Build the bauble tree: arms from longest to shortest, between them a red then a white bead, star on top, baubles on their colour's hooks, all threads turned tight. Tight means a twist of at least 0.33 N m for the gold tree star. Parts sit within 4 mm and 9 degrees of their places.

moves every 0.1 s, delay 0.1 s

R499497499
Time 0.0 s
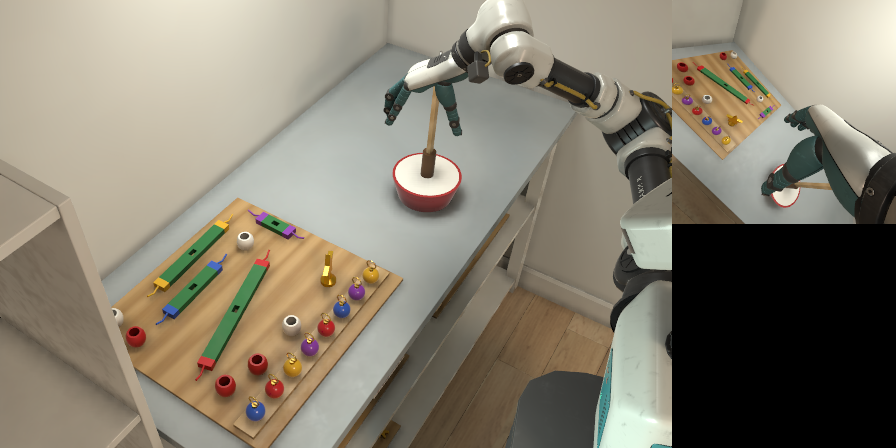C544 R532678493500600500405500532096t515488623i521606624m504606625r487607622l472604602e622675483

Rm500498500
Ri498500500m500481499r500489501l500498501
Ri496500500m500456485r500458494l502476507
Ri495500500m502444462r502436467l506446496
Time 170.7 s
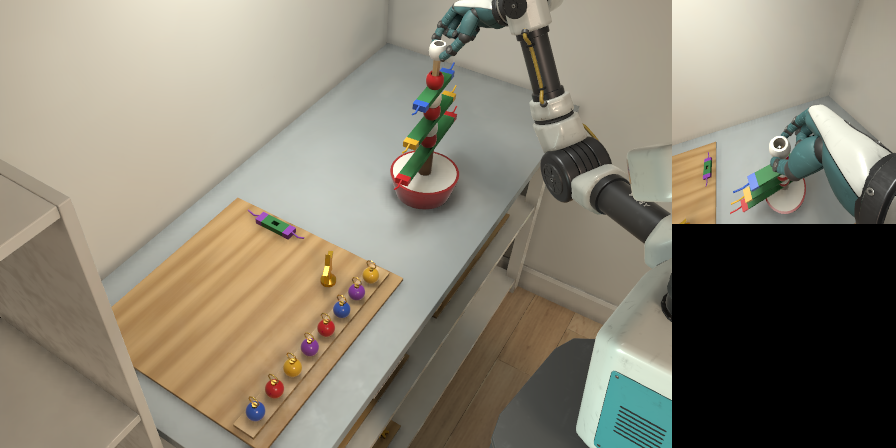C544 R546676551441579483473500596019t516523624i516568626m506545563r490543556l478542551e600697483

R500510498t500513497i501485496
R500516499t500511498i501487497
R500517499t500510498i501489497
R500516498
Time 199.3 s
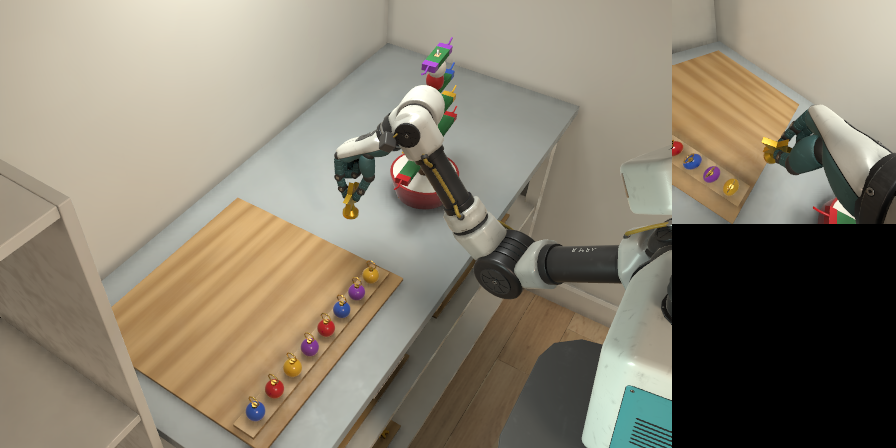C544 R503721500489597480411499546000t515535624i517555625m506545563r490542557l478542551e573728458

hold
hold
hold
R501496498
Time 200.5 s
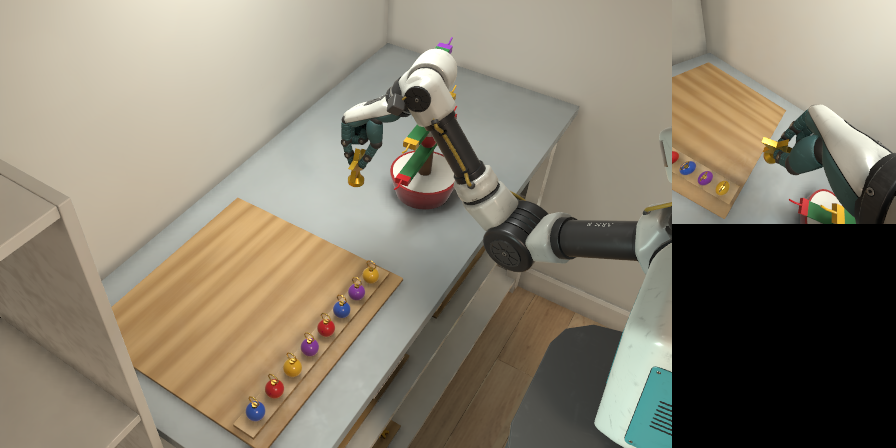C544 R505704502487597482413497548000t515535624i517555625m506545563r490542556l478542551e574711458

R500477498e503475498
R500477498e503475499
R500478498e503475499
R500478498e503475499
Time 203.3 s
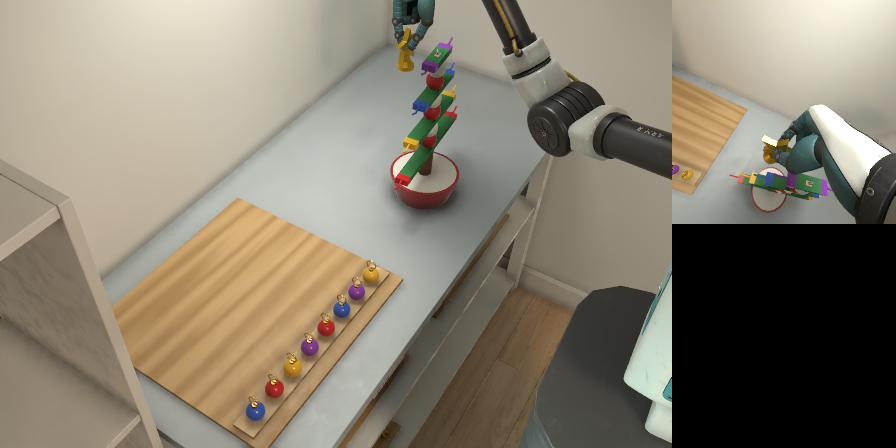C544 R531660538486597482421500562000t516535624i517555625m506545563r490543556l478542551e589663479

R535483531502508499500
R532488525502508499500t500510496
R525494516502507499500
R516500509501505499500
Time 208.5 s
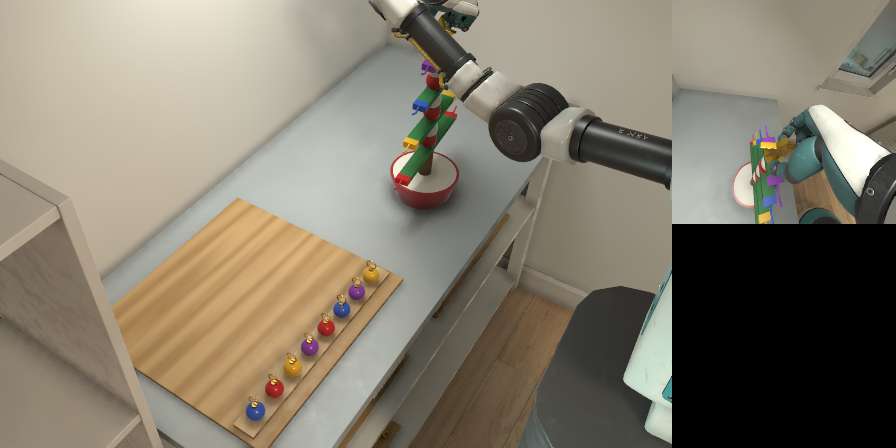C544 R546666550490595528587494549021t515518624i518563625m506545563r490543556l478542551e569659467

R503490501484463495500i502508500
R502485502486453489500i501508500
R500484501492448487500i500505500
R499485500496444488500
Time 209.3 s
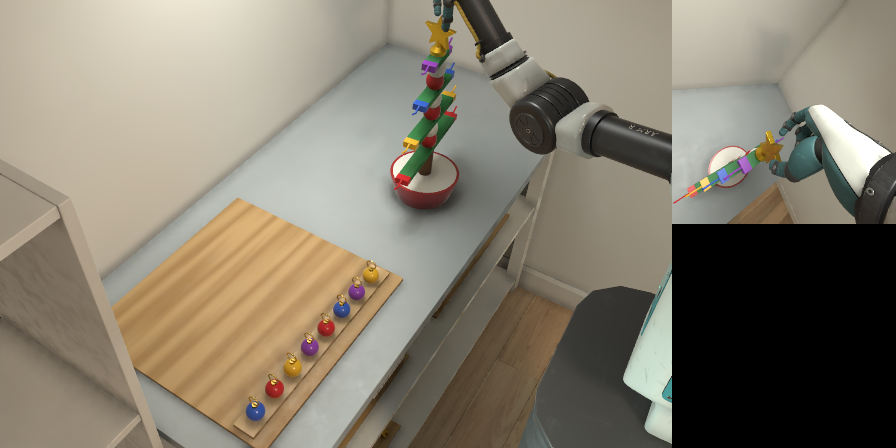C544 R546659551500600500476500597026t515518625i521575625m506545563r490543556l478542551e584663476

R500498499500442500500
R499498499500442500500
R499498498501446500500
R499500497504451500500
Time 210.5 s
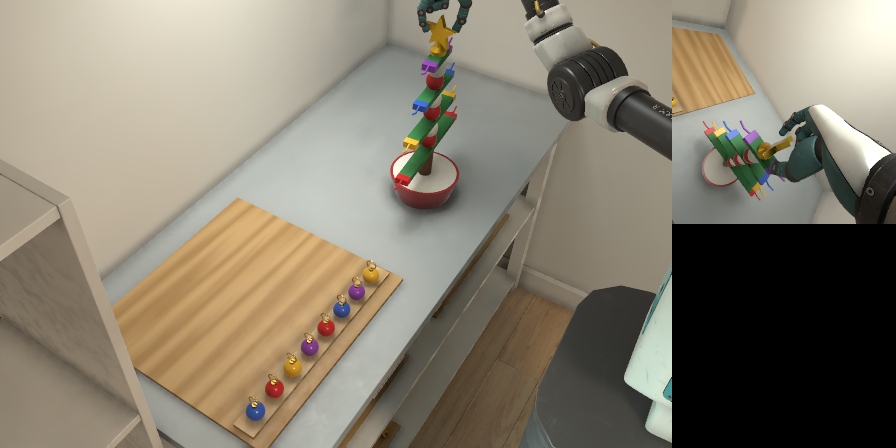C544 R545664551500600506401499512026t515518625i521575625m506545563r490543556l478542551e594653484

R501498498495535501500
R502499498496549501500
R501498497498555501500
R501498497499559501500t500500499
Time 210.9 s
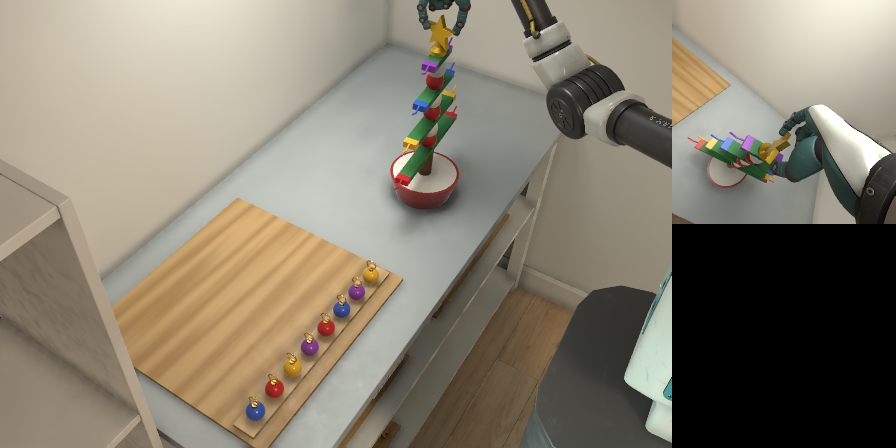C544 R546664551500600500424500565027t515518625i521575625m506545563r490543556l478542551e594664481

R501498497500560500500
R501498497500559500500t501500499
R501498497500559500500
R501498497500560503500t503501500
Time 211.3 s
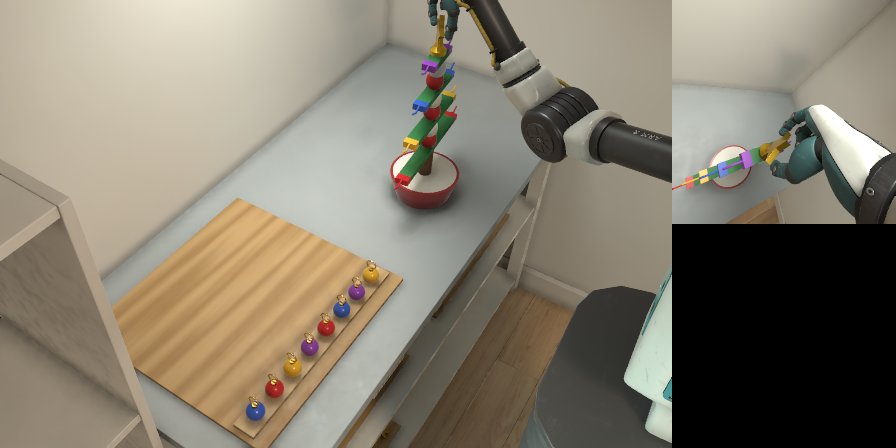C544 R546664551498600500495500600027t514518624i521575625m506545563r490543556l478542551e581666473

R502498496501559506500t503502501i500500501
R503498495504557511500
R502499494507556515500
R501500494510552514500
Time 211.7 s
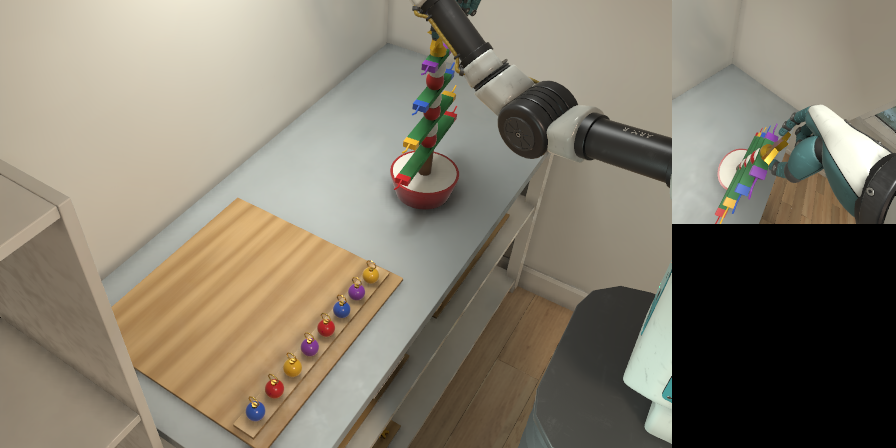C544 R546664550487599510567501574027t516518625i521575626m506545563r490543556l478542551e573659469

R500499494510544510500
R500498496507527505500
R501498498503508502500
R502497500496486497500
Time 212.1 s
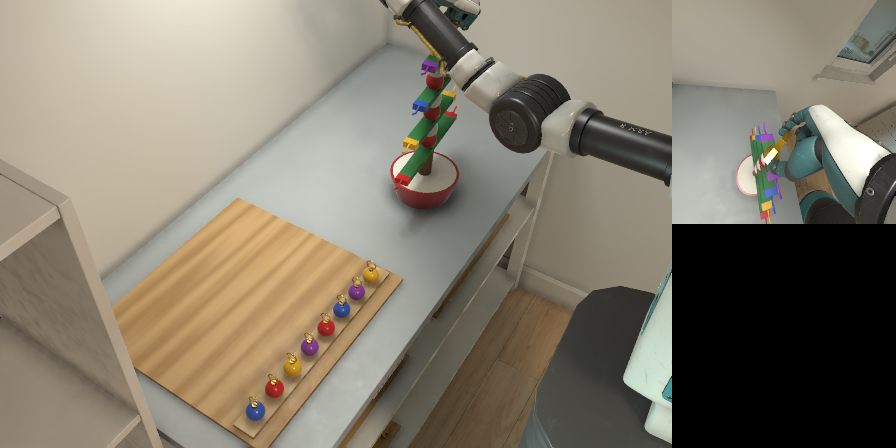C544 R546664550485596526591503542026t516519625i521576626m506545563r490543556l478542551e569656467

R502495501491468493500
R501493503489454488500t498499499i500500499
R499493503490446486500t498499500
R499492502494443486500
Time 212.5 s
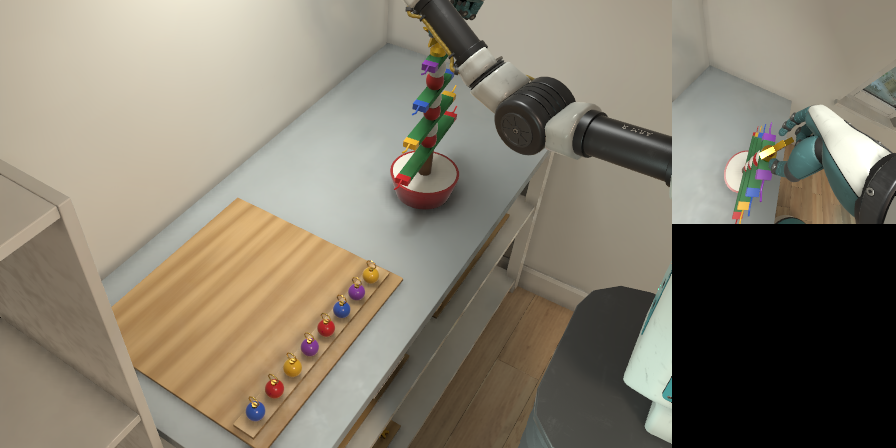C544 R546663550490599505556501583026t515519624i521575625m506545563r490543556l478542551e573659470

R499491500497440489500
R500491499500439494500
R500492499501439498500
R500493500501440500500
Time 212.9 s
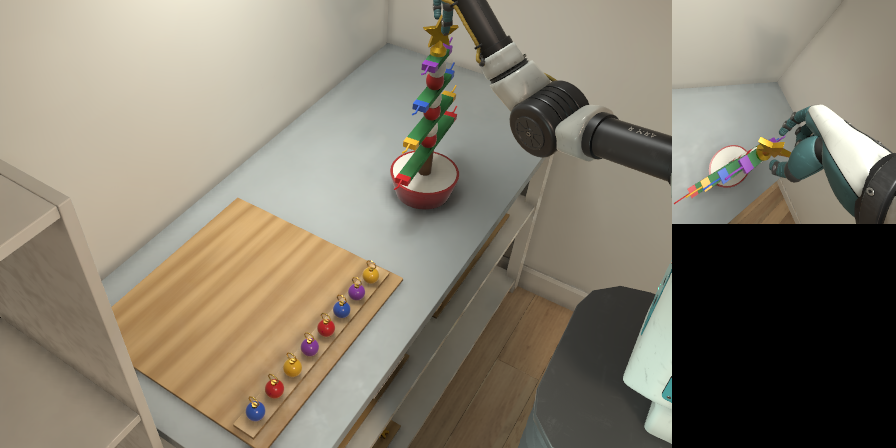C544 R546660551500600500477500597027t515518625i521575625m506545563r490543556l478542551e583664475

R500493500500439500500
R499495499500439500500
R499497498501440500500
R499497497506441500500
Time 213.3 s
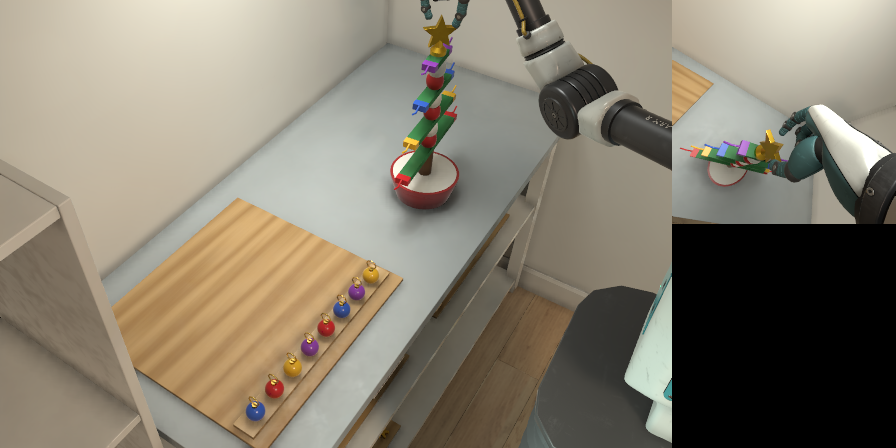C544 R546659551501600501412501548027t515518625i521575625m506545563r490543556l478542551e593657482

R499497495513442500500
R501498494520444503500
R502499494523445506500
R504501495520450508500
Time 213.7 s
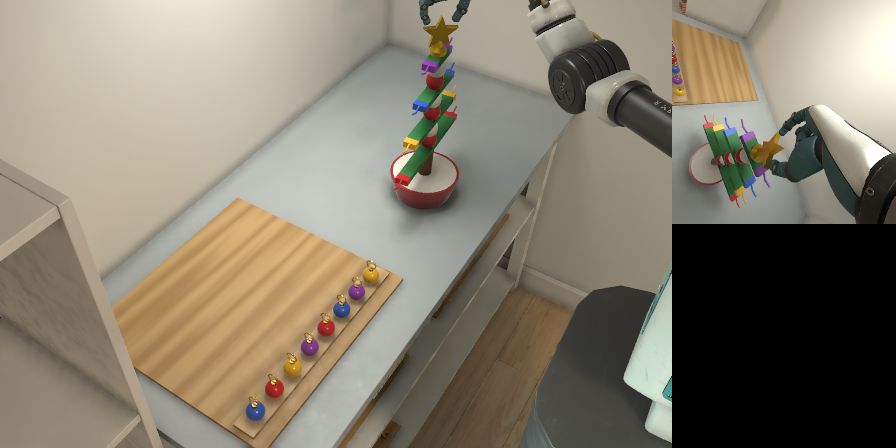C544 R545659551490597522404497472027t515518625i521575625m506545563r490543556l478542551e596650485

R504503497514456508500
R502508497507473506500
R500512497503488503500
R501510497501498500500
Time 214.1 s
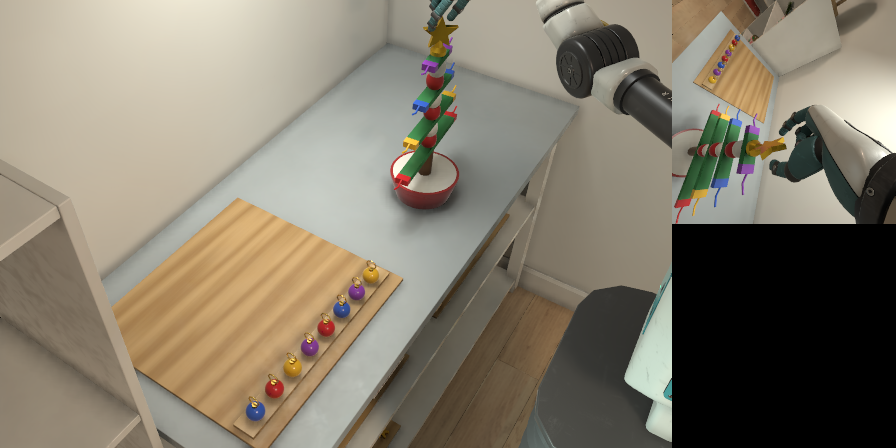C544 R545663551472592527424495435027t515518625i521575625m506545563r490543556l478542551e597646486

R501503497
hold
hold
hold
R501498498
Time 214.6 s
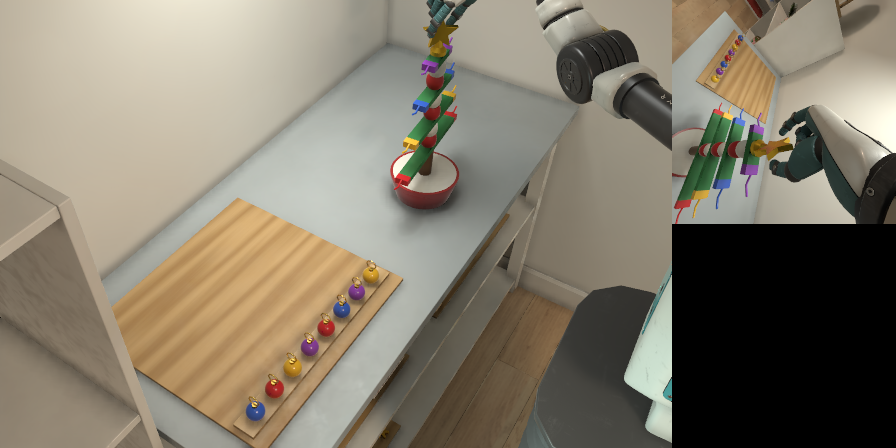C544 R545664551472592527424496435027t515518625i521575625m506545563r490543556l478542551e597647486

R501498498499503499500
R500498498496517497500
R499498498492533494500
R499498499485545492500
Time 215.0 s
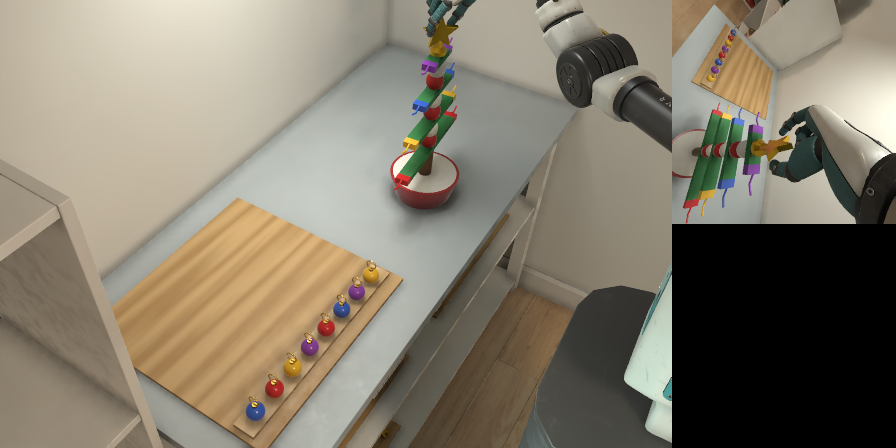C544 R545664551482595527412496453027t515518625i521575625m506545563r490543556l478542551e598652485

R498497501479551492500
R499498501478555496500
R500499501481557499500t502500499i499499500
R502499500489558501500t503501498
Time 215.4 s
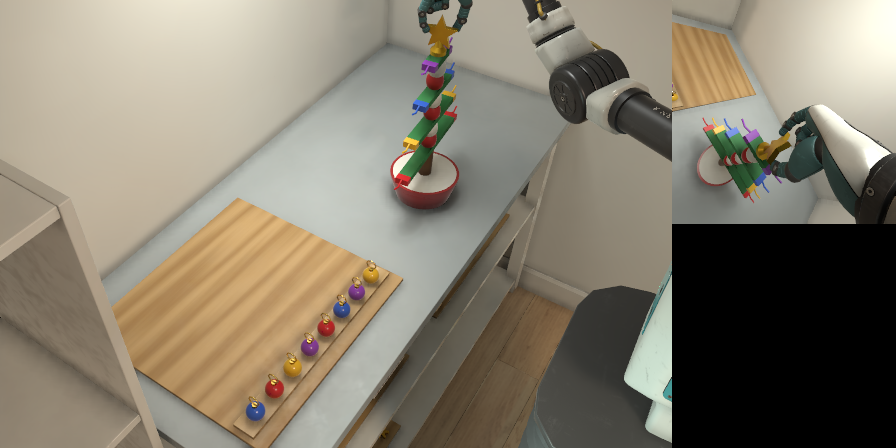C544 R546664551501600504403499525027t514518625i521575625m506545563r490543556l478542551e596657483

R502498499496558501500t504501498i499499500
R502499497500559501500t502501500
R501498497500560501500t501501501i499498500
R501498497500561500500t499501502
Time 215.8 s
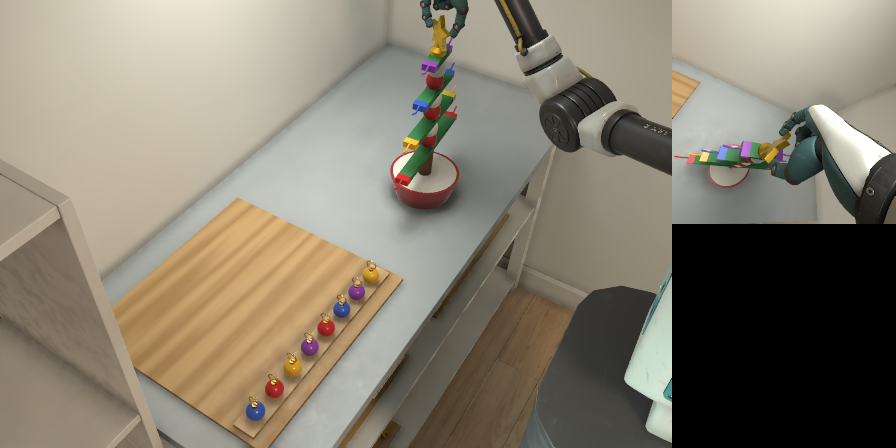C544 R546664551499600500451500587026t517519624i521575625m506545563r490543556l478542551e590667478

R501498497499561500500t497501503i500498501
R501499496500561502500t497501502i501499500
R502499496501560505500t497501501i501500500
R503499495504559511500t499500499i501501499
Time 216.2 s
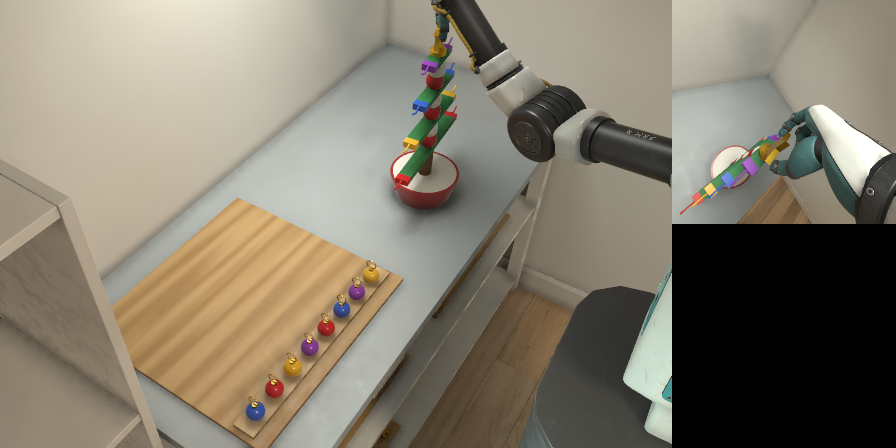C544 R546664550496600501531500595026t513519626i522574626m506545563r490543556l478542551e576662471

R504499494508558515500t501500497
R503499494510553514500t503499497i499502499
R501499494511545511500t502499499i498502500
R500498495508529506500i497503500
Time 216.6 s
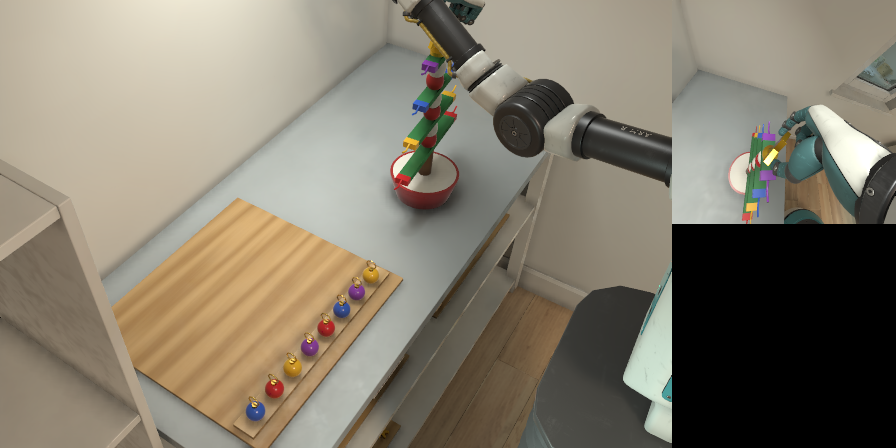C544 R546664550485596521586503551026t514519623i521575625m506545563r490543556l478542551e570657468

R500498497503511502500i497502501
R502497500496488497500i497501501
R502496501491469493500i499499501
R501494502489454489500i501497500
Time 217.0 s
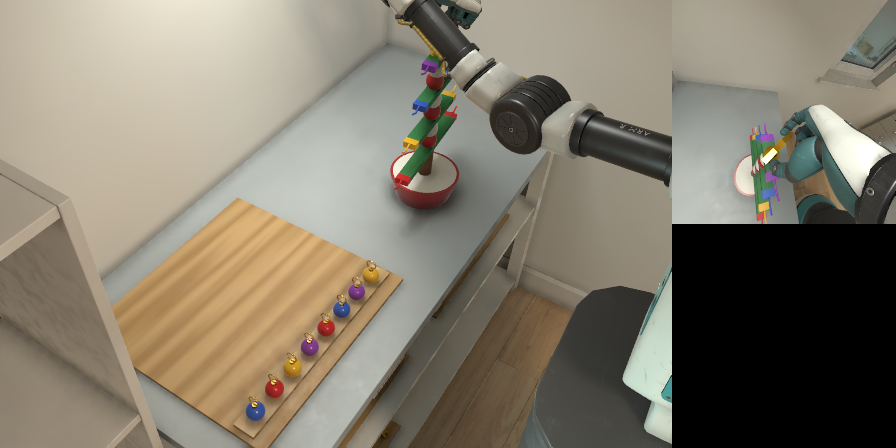C544 R546664550486597518582502557028t515518624i518577626m506545563r490543556l478542551e571658468

R499492503490447486500i502498500
R499491502493443486500
R499492501497441488500
R500492500500440493500i501500499
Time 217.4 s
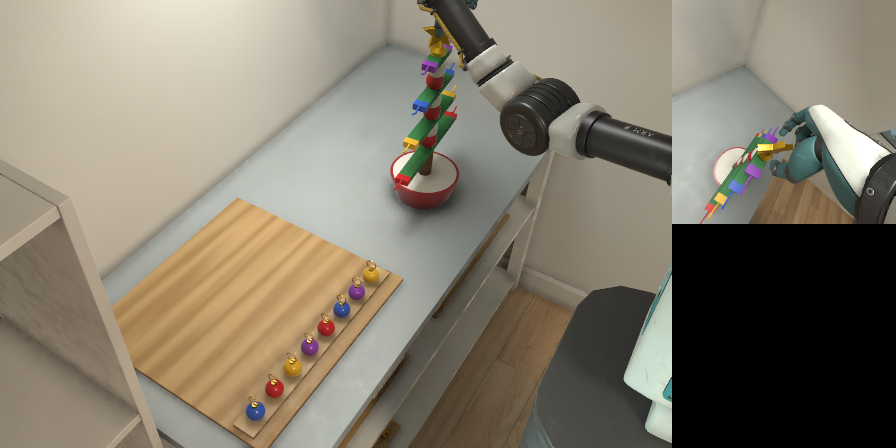C544 R546662551498600500520500598027t515518624i520575626m506545563r490543556l478542551e577661472

R500492500501439498500
R500492499500439500500
R500493499500439500500
R499495499500439500500
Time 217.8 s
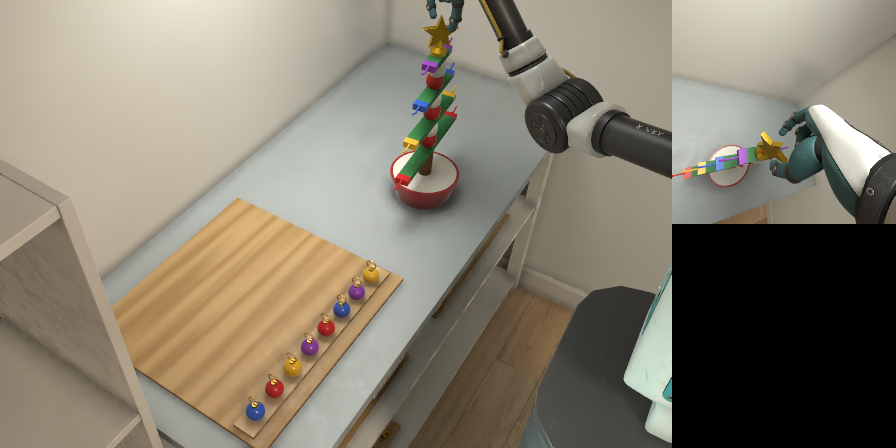C544 R546660551501600500441501581027t515518624i521575625m506545563r490543556l478542551e589663479

R499496499501439501500
R499497497505440500500
R499497495512442499500
R500498494519444502500
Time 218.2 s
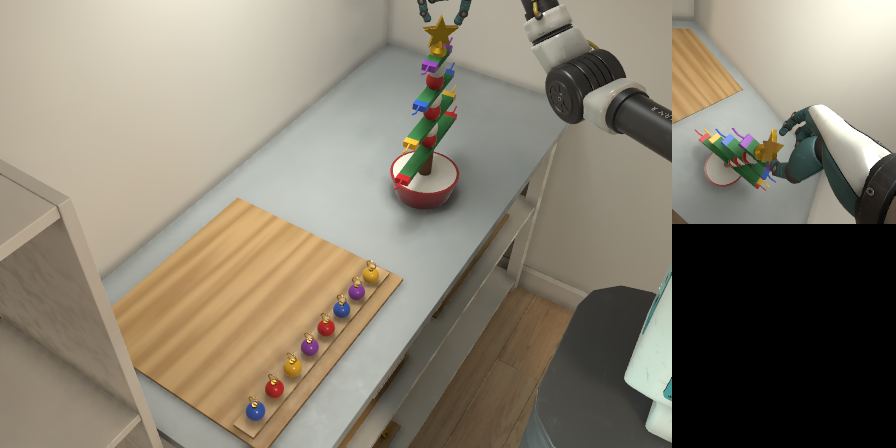C544 R546659551500600508401499512027t515518624i521575625m506545563r490543556l478542551e594652484

R502498494523445506500
R504501495520449508500
R505503497514455508500
R503508497507471506500
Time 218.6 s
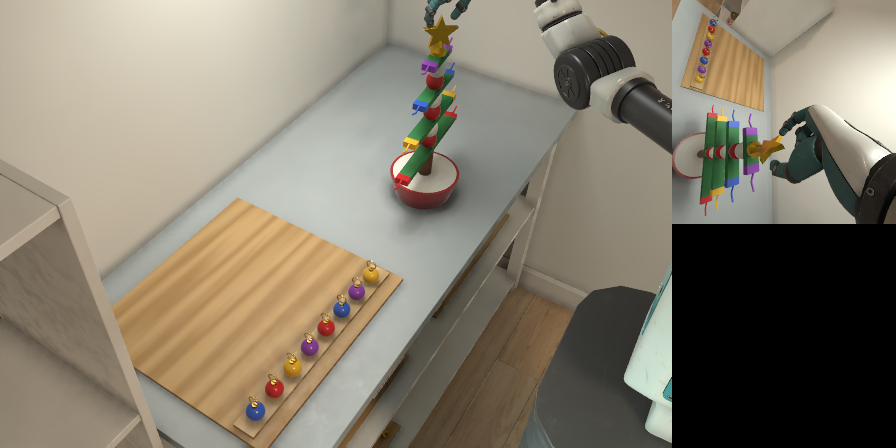C544 R546660551478594527417497444027t515518624i521575625m506545563r490543556l478542551e596646486

R501512497503488503500
R500511497
hold
hold
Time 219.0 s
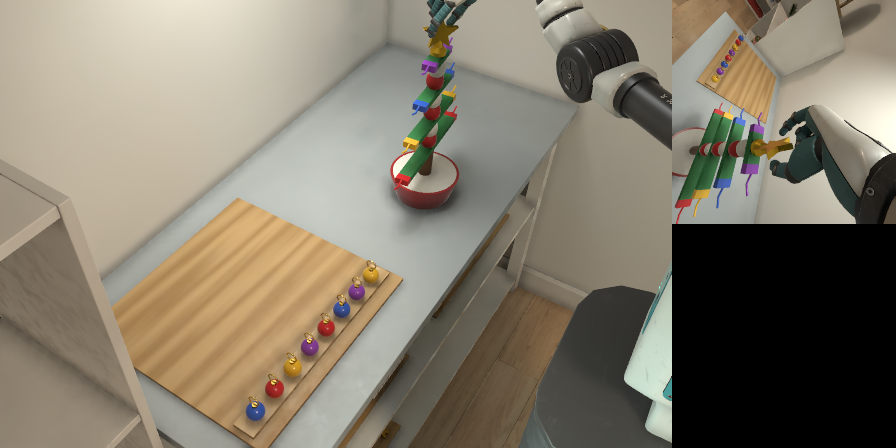C544 R545664551472592527424496435027t515518624i521575625m506545563r490543556l478542551e597647486

hold
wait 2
R501498497
hold
R502498497
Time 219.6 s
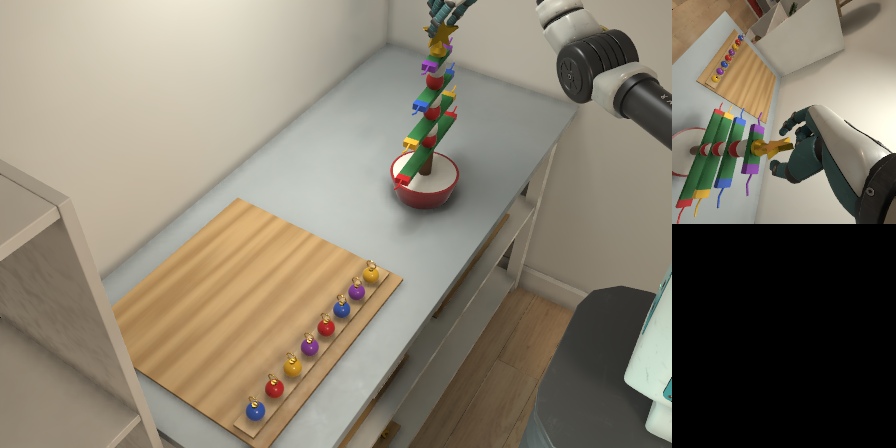C544 R545664551473592527424496435027t515518624i521575625m506545563r490543556l478542551e597647486

hold
hold
hold
R499498497496516497500
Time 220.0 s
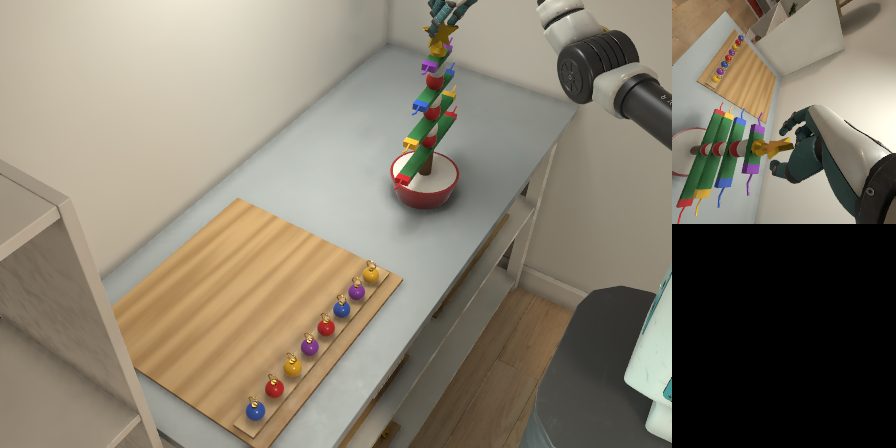C544 R546664551473592527424496435027t515518624i521575625m506545563r490543556l478542551e597647486

R497499498491534494500
R497499499484547491500
R497498500479551492500
R498497501479553496500t502501501i500500501
